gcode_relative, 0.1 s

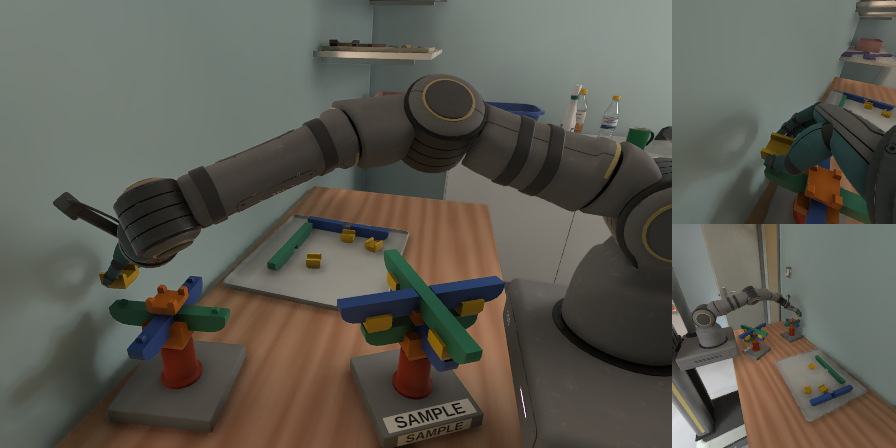R 706 106 201, 66 12 -74, 17 -99 -1, 29, tips 13 17 104, 17 58 105, 3 59 105. Base. Camera 298 477 492, 24 -88 -42, -96 -27 2

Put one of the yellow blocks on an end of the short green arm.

G91 G1 X-0.4 Y0.4 Z-0.7 A0.0 B0.0 C0.0 S13.7
